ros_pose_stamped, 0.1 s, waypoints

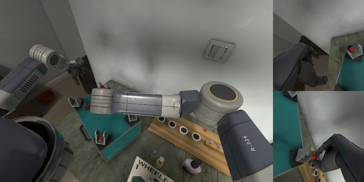R 391 165 275, 9 -35 -93, 96 26 -1, 3, tips 15 33 125, 16 60 127, 7 44 67, -10 41 61, -22 40 54. L 459 498 301, 0 0 -100, -94 -34 0, 36, tips 16 -11 125, 15 -82 125, 6 -43 74, -10 -40 66, -22 -39 59. Base. Camera 107 33 741, 63 24 -74, 36 -93 0
right_pose: {position: {x: 0.3911, y: 0.1645, z: 0.2753}, orientation: {x: 0.596, y: 0.782, z: -0.113, w: 0.144}}
right_gripper: {position: 0.0034}
right_thumb: {thumb_x: 0.0155, thumb_y: 0.0333, thumb_z: 0.1249}
right_index: {index_x: 0.0157, index_y: 0.0597, index_z: 0.1265}
right_middle: {middle_x: 0.0066, middle_y: 0.0437, middle_z: 0.0674}
right_ring: {ring_x: -0.0102, ring_y: 0.0411, ring_z: 0.0605}
right_little: {little_x: -0.0216, little_y: 0.0403, little_z: 0.0542}
left_pose: {position: {x: 0.4592, y: 0.4976, z: 0.3008}, orientation: {x: -0.820, y: 0.573, z: 0.000, w: 0.001}}
left_gripper: {position: 0.0365}
left_thumb: {thumb_x: 0.0155, thumb_y: -0.0113, thumb_z: 0.1247}
left_index: {index_x: 0.0150, index_y: -0.0821, index_z: 0.1251}
left_middle: {middle_x: 0.0064, middle_y: -0.0434, middle_z: 0.0739}
left_ring: {ring_x: -0.0102, ring_y: -0.0402, ring_z: 0.0657}
left_little: {little_x: -0.0218, little_y: -0.0393, little_z: 0.0592}
base: {forward: 0.0000, left: 0.0000, turn_left: 0.000}

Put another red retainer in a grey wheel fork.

right_pose: {position: {x: 0.3914, y: 0.1643, z: 0.2751}, orientation: {x: 0.595, y: 0.783, z: -0.111, w: 0.142}}
right_gripper: {position: 0.0000}
right_thumb: {thumb_x: 0.0163, thumb_y: 0.0384, thumb_z: 0.1234}
right_index: {index_x: 0.0168, index_y: 0.0529, index_z: 0.1243}
right_middle: {middle_x: 0.0066, middle_y: 0.0436, middle_z: 0.0667}
right_ring: {ring_x: -0.0103, ring_y: 0.0412, ring_z: 0.0607}
right_little: {little_x: -0.0212, little_y: 0.0403, little_z: 0.0536}
left_pose: {position: {x: 0.4591, y: 0.4971, z: 0.3008}, orientation: {x: -0.820, y: 0.573, z: 0.000, w: 0.001}}
left_gripper: {position: 0.0357}
left_thumb: {thumb_x: 0.0158, thumb_y: -0.0127, thumb_z: 0.1246}
left_middle: {middle_x: 0.0064, middle_y: -0.0435, middle_z: 0.0734}
left_little: {little_x: -0.0216, little_y: -0.0393, little_z: 0.0593}
base: {forward: 0.0001, left: 0.0001, turn_left: 0.001}
